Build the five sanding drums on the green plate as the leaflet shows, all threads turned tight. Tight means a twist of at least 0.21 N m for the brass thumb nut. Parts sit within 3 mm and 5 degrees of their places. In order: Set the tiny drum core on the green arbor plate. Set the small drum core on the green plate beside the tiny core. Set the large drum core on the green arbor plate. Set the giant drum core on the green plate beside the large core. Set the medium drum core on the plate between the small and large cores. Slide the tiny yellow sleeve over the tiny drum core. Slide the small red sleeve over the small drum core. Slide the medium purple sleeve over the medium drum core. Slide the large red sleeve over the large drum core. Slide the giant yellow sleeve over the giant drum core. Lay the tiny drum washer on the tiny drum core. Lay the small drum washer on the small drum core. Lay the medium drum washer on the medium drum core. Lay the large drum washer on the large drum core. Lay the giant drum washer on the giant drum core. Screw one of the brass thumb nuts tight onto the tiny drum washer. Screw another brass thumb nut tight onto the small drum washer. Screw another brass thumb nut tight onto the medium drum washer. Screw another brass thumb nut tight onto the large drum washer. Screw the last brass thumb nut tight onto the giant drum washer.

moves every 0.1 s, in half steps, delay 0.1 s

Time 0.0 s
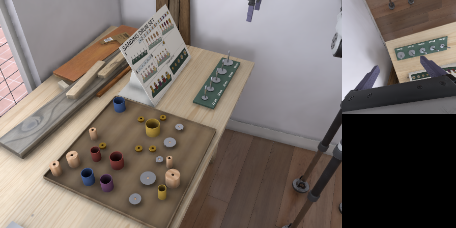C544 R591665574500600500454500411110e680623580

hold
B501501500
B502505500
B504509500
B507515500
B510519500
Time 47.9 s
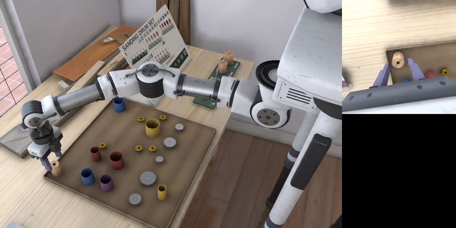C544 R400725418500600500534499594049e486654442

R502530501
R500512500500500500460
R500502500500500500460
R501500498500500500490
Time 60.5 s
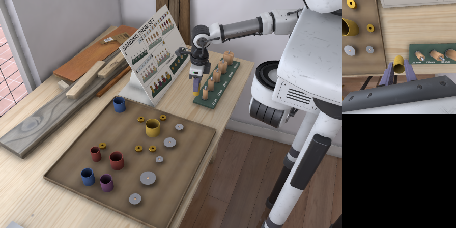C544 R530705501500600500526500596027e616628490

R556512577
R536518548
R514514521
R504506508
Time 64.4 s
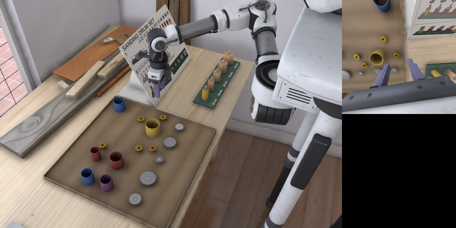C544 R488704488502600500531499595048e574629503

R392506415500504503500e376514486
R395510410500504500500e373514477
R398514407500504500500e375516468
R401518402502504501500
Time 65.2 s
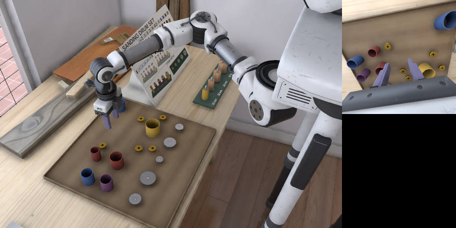C544 R444710448501600500537499593048e519636487

R440550425
R463548453
R483536479
R495518493
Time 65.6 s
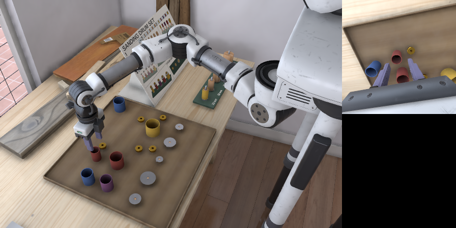C544 R433720434501600500538499593048e508642478

R500504500500502500500
hold
hold
R502518501
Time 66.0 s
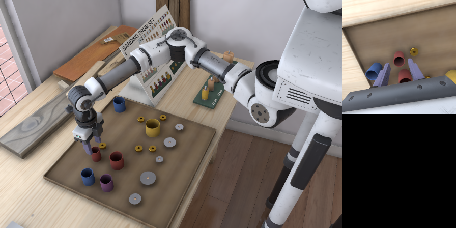C544 R432721434501600500538499592048e508643478

R502536501
R500546500
R498540499500500500491
R500526500
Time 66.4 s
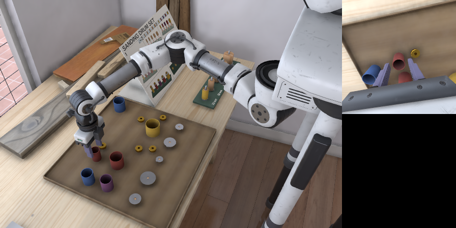C544 R433728434501600500538499592048e507647478

R500510500500500500483
hold
hold
hold
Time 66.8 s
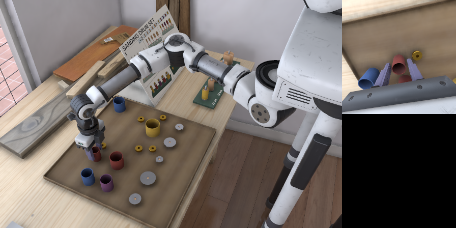C544 R433730434501600501538499592033e507647478

R502496501
R505478504
R513456513
R540442537
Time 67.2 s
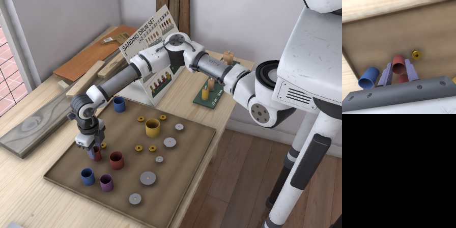C544 R433727434501600500538499592033e509645479

R570442560
R590448576
R598456579
R601466585
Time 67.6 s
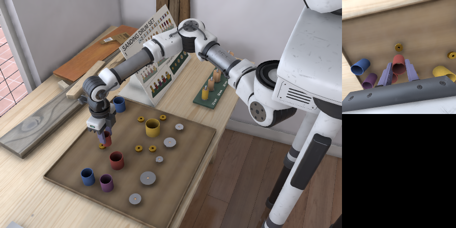C544 R447716447501600501538499592033e526636492

R601470585
R603474586
R603476586
R602478588e630486526
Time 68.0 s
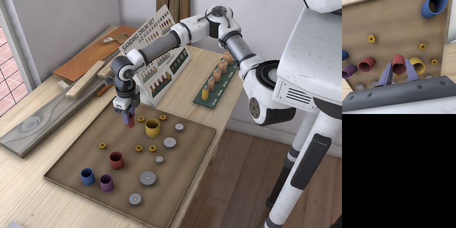C544 R468710464501600500538499592033e551630500

R603482586
R603484586
R603484586
R603484586500500500500
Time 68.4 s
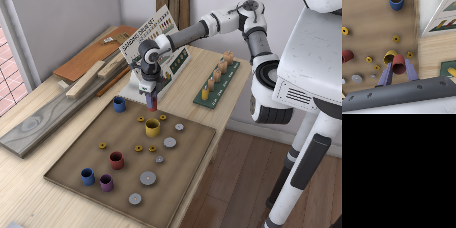C544 R486707479501600500538500592033e571629502

R603486586
R602490588
R602492588
R602494588
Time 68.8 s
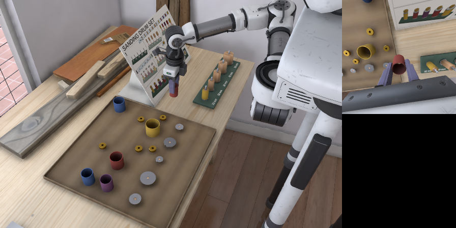C544 R508704497500600500538500592033e596627499

R603494586
R603498586
R601502585
R597508584
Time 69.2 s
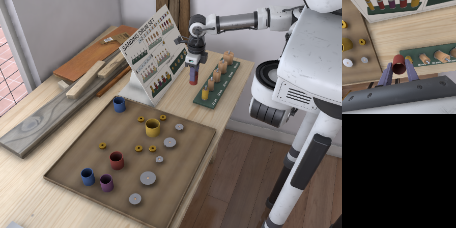C544 R531703516500600500538500592033e618629490

R590514576
R566524555
R538528532
R514520514
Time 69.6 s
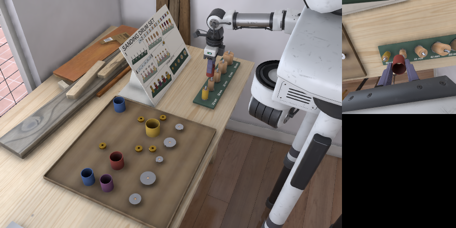C544 R547706529501600500538500592033e624631486

hold
hold
hold
R497518500
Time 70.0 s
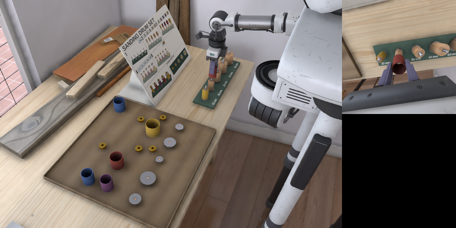C544 R548708531501600500538500592033e624632486

R498536499
R498538499
R500528500
R500528500
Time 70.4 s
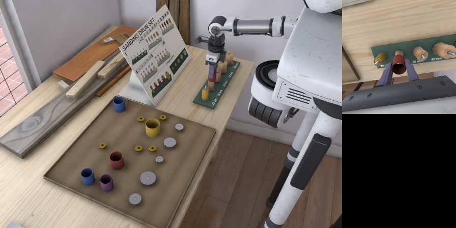C544 R548714531501600500538500592033e624635487

R500536500
R500544500e502528504
R500546500e502532504
R500540500
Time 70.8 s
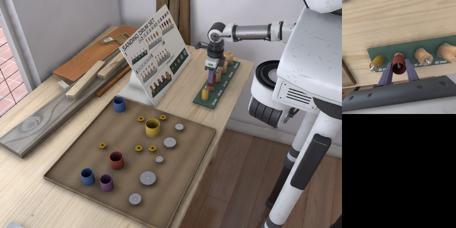C544 R548723531501600500538500592033e624641488

R500528500
hold
R500504500
hold
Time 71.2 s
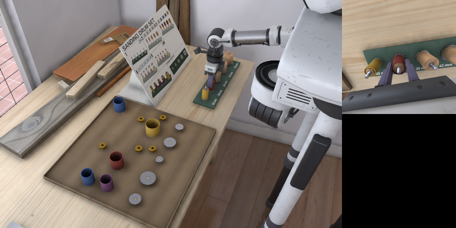C544 R548727531501600500538500592033e624643489

hold
R500500500500500500513
hold
hold
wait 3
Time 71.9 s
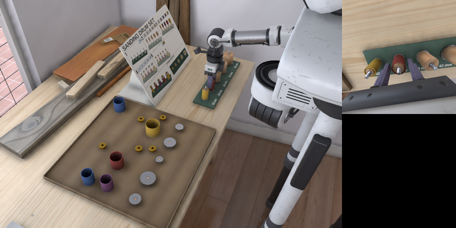C544 R548727531501600500538500592046e624643489

R498486499
R498462499
R490434487
R472412465
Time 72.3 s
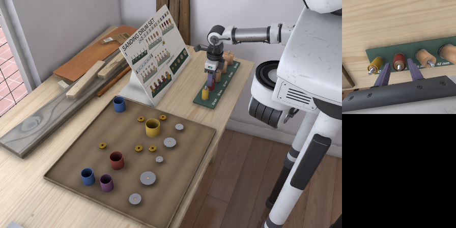C544 R548720530501600500538500592046e624639488

R451410436500500500509
R434428415
R423450401
R415466395
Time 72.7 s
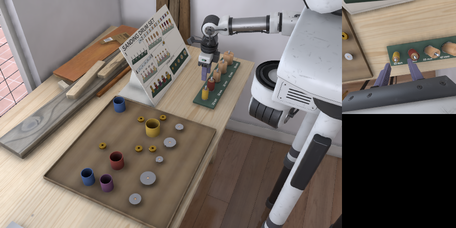C544 R535704514501600501538499592046e620629488

R414478392
R416486390
R416492390
R413496391
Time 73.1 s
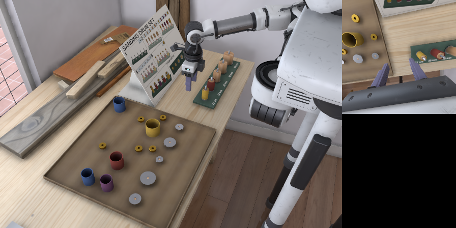C544 R518701492501600501538499592055e606624494

R413502391
R414504392e385498529
R416506390
R414510392
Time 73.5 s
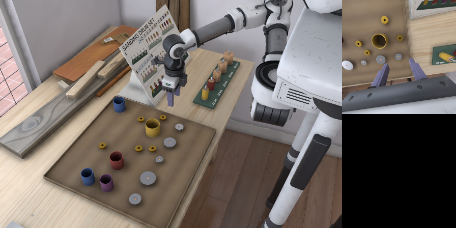C544 R502701473501600501538499592055e589623499

R414514392
R414514392
R414516392
R414518392
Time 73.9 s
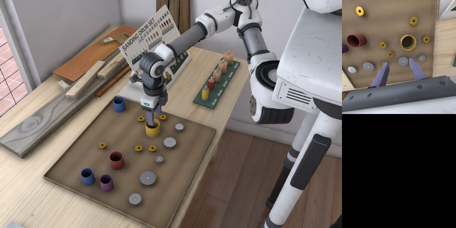C544 R482704448501600501538499592055e553623499

R414522392
R416524393
R416528393
R416530393e379538433
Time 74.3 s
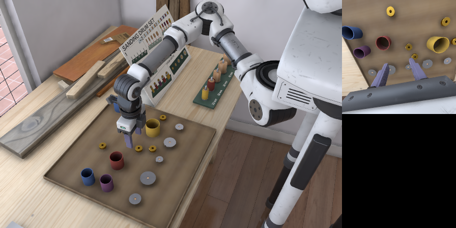C544 R467709429501600501538499592055e532625492

R418536397
R421542403
R436542419
R456538445
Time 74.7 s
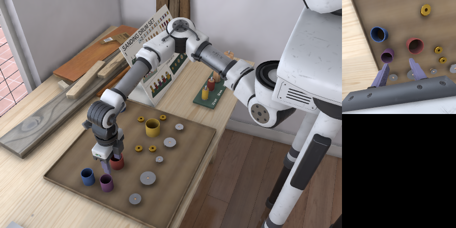C544 R450717406501600501538499592055e505635473

R477528474
R491514493
hold
hold
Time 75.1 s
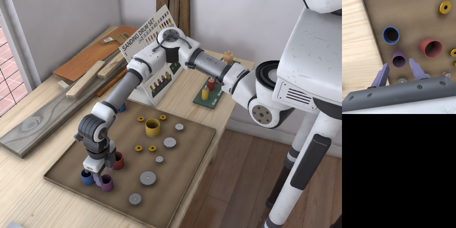C544 R447721403500600501538499592055e501638470

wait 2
R500518500
R500534500
R500544500
R500538500500498500491
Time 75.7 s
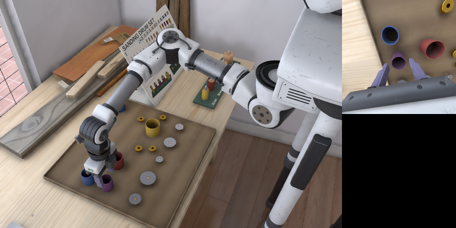C544 R447725403500600501538499592055e501640470

R501526498
R500512500500500500483
hold
R500500500
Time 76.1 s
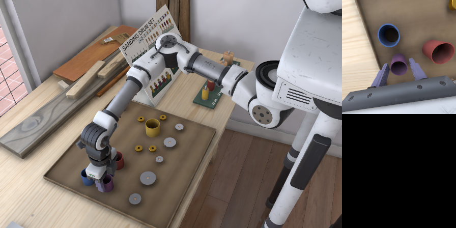C544 R447730403500600501538499593049e500642469

hold
R500496500
R500474500
R503448505
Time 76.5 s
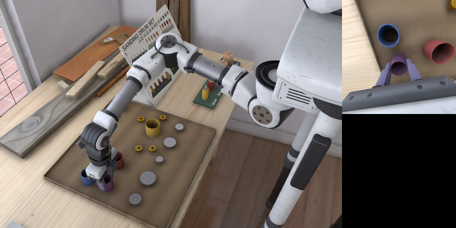C544 R447728403500600501538499592040e500642469

R519426528
R542422556
R563432582
R575452599
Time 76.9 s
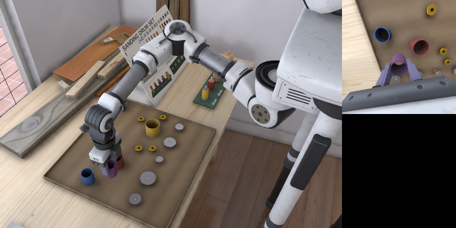C544 R452715410500600501538499592040e506634475

R583468608
R584474610
R584478610
R583480611
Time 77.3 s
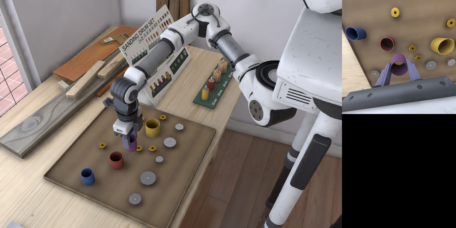C544 R471708435500600500538500593040e535625493

R585484612
R585486612
R583486611e642498523
R583486611
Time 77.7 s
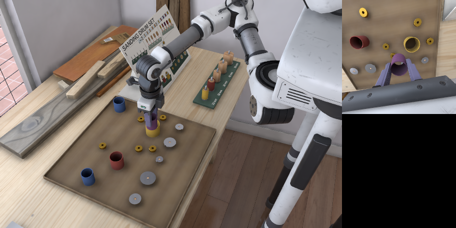C544 R488704457500600500538500592040e564623500

R584490610
R583492611
R583492611
R585492612
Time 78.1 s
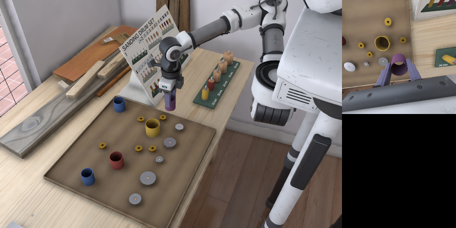C544 R505703480501600500538500593040e591623499

R585494612
R583496611
R583498611
R585498612
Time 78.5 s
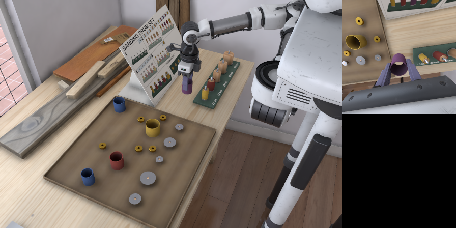C544 R523701503501600500538500592040e610625493

R585500612
R583502611
R583504611
R583508611
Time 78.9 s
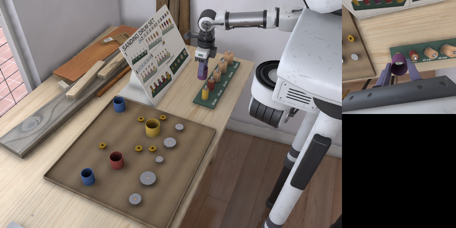C544 R540702525501600499538500592040e620629488

R581514607
R576520598
R553526572
R531528545
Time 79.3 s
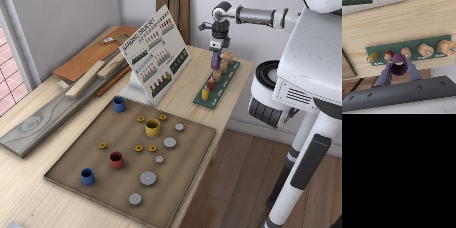C544 R555705545501600499538500592040e623633487

R511520519
hold
hold
hold
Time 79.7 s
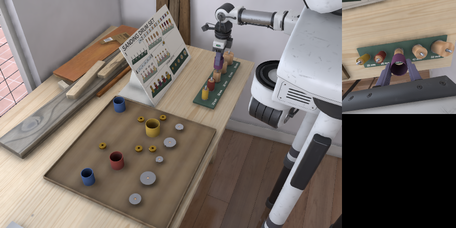C544 R557708547501600500538500593040e623635488

R500518500
R500536500
R498540499
R498530499
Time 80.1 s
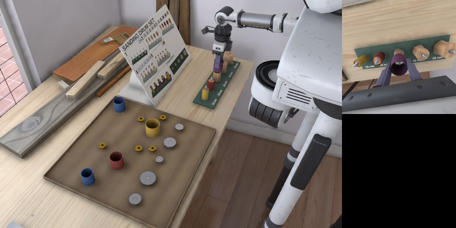C544 R557713547501600500538500593040e623638489

R500528500
R500534500
R500544500
R500546500
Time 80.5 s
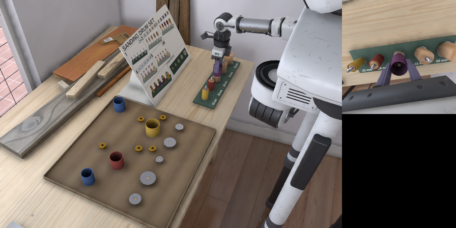C544 R556720547501600500538500593040e622641489

R500540500
R500528500
R500514500
R500504500
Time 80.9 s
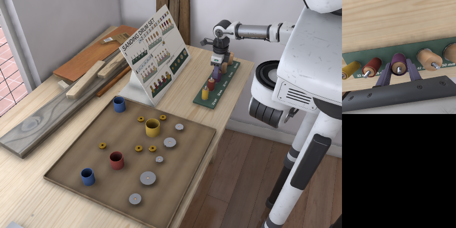C544 R557727547501600500538500592040e622644490

hold
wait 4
R502500501
hold
hold
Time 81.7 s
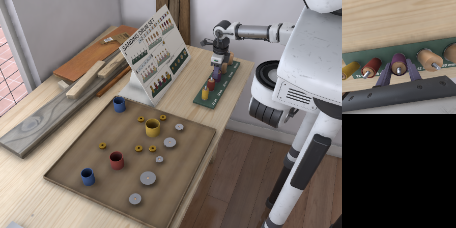C544 R557727547501600500538500593040e622644490

hold
R500500500500500500513
hold
hold
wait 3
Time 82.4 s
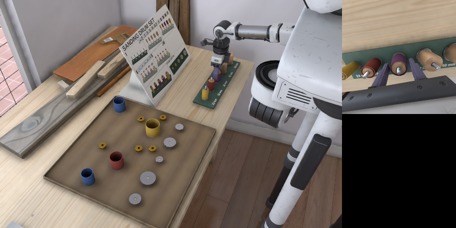C544 R557727547501600500538500593053e622644490

R500486500
R500462500
R491436488e506472492
R477418471
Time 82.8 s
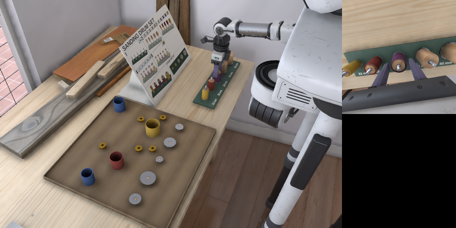C544 R557722547501600500538500593053e622642490

R455424447500500500509
R432446421
R417472404
R412484398499502502500
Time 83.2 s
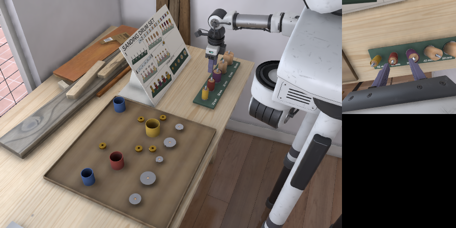C544 R544708532501600501538499593062e621633489

R411490397
R412494395
R411496397
R412498398498502499500
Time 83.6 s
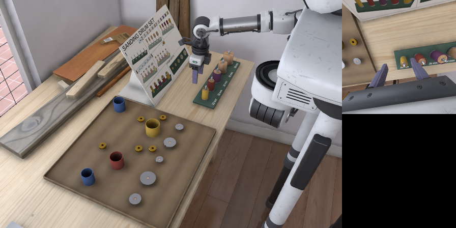C544 R526707511500600501539499592062e612629493

R412500398
R412504398500502500500
R412506398e407504531
R412506398499502502500
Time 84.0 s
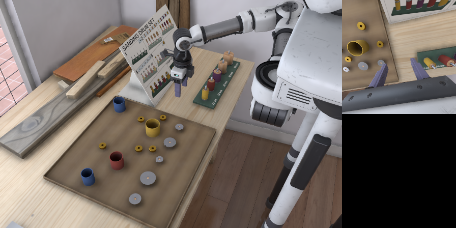C544 R508707490501600501540499592062e595628499

R411508397
R412508398
R412510398500502500500
R412512398
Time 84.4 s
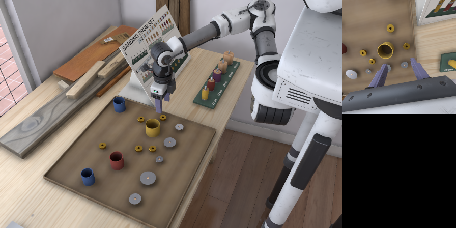C544 R492708472501600500541499591062e577629502

R412514398
R412516398499502502500
R414518399
R414520399
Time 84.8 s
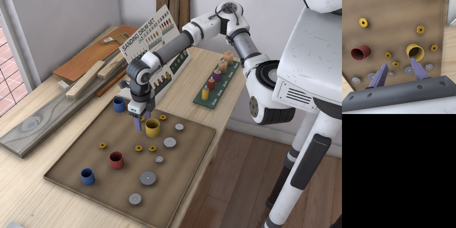C544 R472712449501600500542499591062e543631498

R417526402500500500500
R419530406
R435534424
R456532450
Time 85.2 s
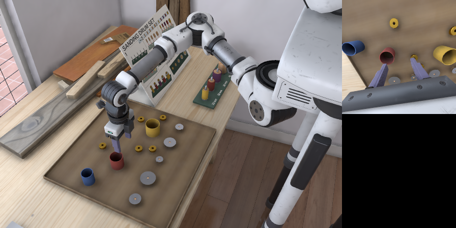C544 R456718430501600501542499591062e520636488

R477524474
R490512490
hold
hold
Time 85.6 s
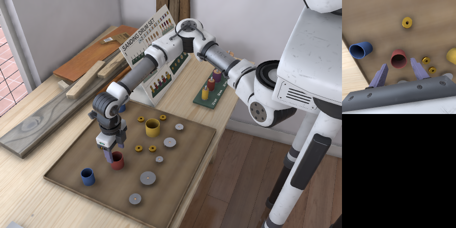C544 R453721427501600501543499591062e516638485

hold
R500518500
R502534501
R502544501
R500538500500502500491
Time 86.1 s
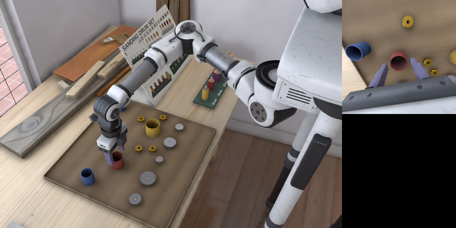C544 R453727427501600500542499591062e516641485

R498524499
R500512500500500500483
hold
hold
